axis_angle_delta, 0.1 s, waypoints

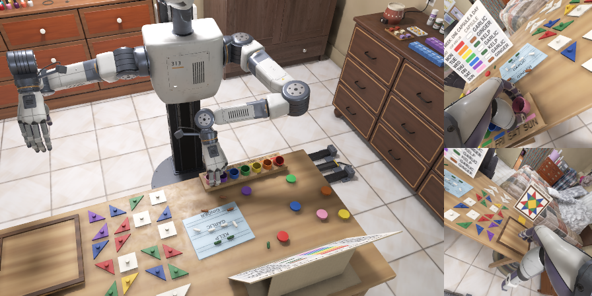R 354 -493 278, 0 0 -100, 100 0 0, 96, tips 15 -12 123, 21 106 124, 4 106 125, -13 107 122, -28 104 102. L 463 0 42, 0 0 -100, -100 -8 0, 27, tips 15 -26 124, 24 -69 125, 6 -67 125, -10 -42 56, -22 -41 51. Base. Camera 1266 -197 1025, -68 20 -71, 27 96 1

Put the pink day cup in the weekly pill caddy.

right position: 0.0 0.0 0.0
left position: 0.0 0.0 -0.6; rotation: -0.15 0.98 -0.12 0.2; gripper: 1.3; thumb: 0.3 -2.3 -0.7; index: -0.2 1.4 -0.4; middle: 0.0 0.9 -0.3; ring: 0.0 0.0 0.0; little: 0.1 0.1 0.1
base: 0.0 0.0 0.0
